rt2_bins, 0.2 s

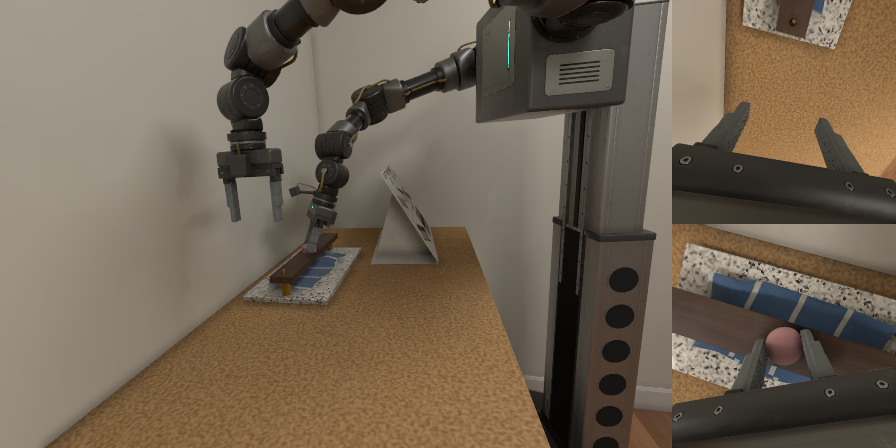R 623 -4 81, 38 13 -92, 34 -94 0, 40. L 658 282 228, 1 1 -100, -99 16 -1, 78. Base. Camera 429 906 339, 12 -97 -21, -99 -11 -8

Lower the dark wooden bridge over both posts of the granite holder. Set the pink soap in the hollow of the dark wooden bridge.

0 128 128 128 128 127 128 93 128 128 128 128 128 128 75 128 128 128
